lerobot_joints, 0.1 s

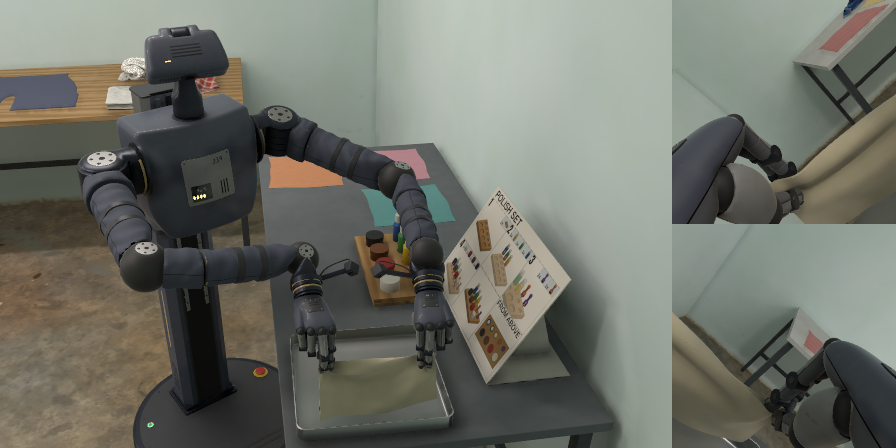R joints 83 12 -98 88 25 -95 100, 640 -36 152, 33 -20 -92, 87 -32 38, 0, tips 11 39 123, 25 45 124, 6 53 124, -10 43 56, -22 42 51. L joints 71 34 -76 69 81 -27 -12, 743 134 145, 34 -20 -92, -71 58 -39, 0, tips 17 -34 124, 24 -48 125, 8 -47 126, -10 -43 56, -22 -42 51. Torso joints 668. Base. Camera 1489 -616 1070, -70 50 -50, 59 81 -1
{"right_j1.pos": 83.1, "right_j2.pos": 11.7, "right_j3.pos": -98.0, "right_j4.pos": 88.5, "right_j5.pos": 25.4, "right_j6.pos": -95.0, "right_j7.pos": 99.8, "right_grip.pos": 0, "right_thumb_x.pos": 11.4, "right_thumb_y.pos": 39.2, "right_thumb_z.pos": 123.5, "right_index_x.pos": 24.6, "right_index_y.pos": 45.0, "right_index_z.pos": 123.9, "right_middle_x.pos": 5.8, "right_middle_y.pos": 53.3, "right_middle_z.pos": 124.1, "right_ring_x.pos": -9.7, "right_ring_y.pos": 42.8, "right_ring_z.pos": 56.2, "right_little_x.pos": -21.9, "right_little_y.pos": 41.6, "right_little_z.pos": 50.8, "left_j1.pos": 71.4, "left_j2.pos": 34.4, "left_j3.pos": -75.8, "left_j4.pos": 68.5, "left_j5.pos": 81.4, "left_j6.pos": -27.5, "left_j7.pos": -11.7, "left_grip.pos": 0, "left_thumb_x.pos": 16.8, "left_thumb_y.pos": -34.3, "left_thumb_z.pos": 124.5, "left_index_x.pos": 23.8, "left_index_y.pos": -48.4, "left_index_z.pos": 125.1, "left_middle_x.pos": 7.8, "left_middle_y.pos": -47.2, "left_middle_z.pos": 125.8, "left_ring_x.pos": -10.1, "left_ring_y.pos": -43.0, "left_ring_z.pos": 55.8, "left_little_x.pos": -22.0, "left_little_y.pos": -42.2, "left_little_z.pos": 50.7, "t1.pos": 667.7, "forward.pos": 0.0, "left.pos": 0.0, "turn_left.pos": 0.0}

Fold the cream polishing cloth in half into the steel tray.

{"right_j1.pos": 84.8, "right_j2.pos": 12.3, "right_j3.pos": -99.4, "right_j4.pos": 86.4, "right_j5.pos": 25.6, "right_j6.pos": -92.4, "right_j7.pos": 99.3, "right_grip.pos": 0, "right_thumb_x.pos": 17.3, "right_thumb_y.pos": 58.1, "right_thumb_z.pos": 116.2, "right_index_x.pos": 20.3, "right_index_y.pos": 37.1, "right_index_z.pos": 120.4, "right_middle_x.pos": 5.4, "right_middle_y.pos": 45.9, "right_middle_z.pos": 120.6, "right_ring_x.pos": -10.7, "right_ring_y.pos": 42.5, "right_ring_z.pos": 55.7, "right_little_x.pos": -21.5, "right_little_y.pos": 41.4, "right_little_z.pos": 51.0, "left_j1.pos": 71.6, "left_j2.pos": 31.2, "left_j3.pos": -74.4, "left_j4.pos": 63.6, "left_j5.pos": 84.2, "left_j6.pos": -26.8, "left_j7.pos": -16.2, "left_grip.pos": 0, "left_thumb_x.pos": 17.8, "left_thumb_y.pos": -56.7, "left_thumb_z.pos": 116.2, "left_index_x.pos": 20.0, "left_index_y.pos": -38.2, "left_index_z.pos": 121.3, "left_middle_x.pos": 4.4, "left_middle_y.pos": -36.7, "left_middle_z.pos": 119.8, "left_ring_x.pos": -10.2, "left_ring_y.pos": -42.7, "left_ring_z.pos": 55.8, "left_little_x.pos": -21.4, "left_little_y.pos": -41.3, "left_little_z.pos": 51.3, "t1.pos": 665.0, "forward.pos": 0.0, "left.pos": 0.0, "turn_left.pos": 0.0}
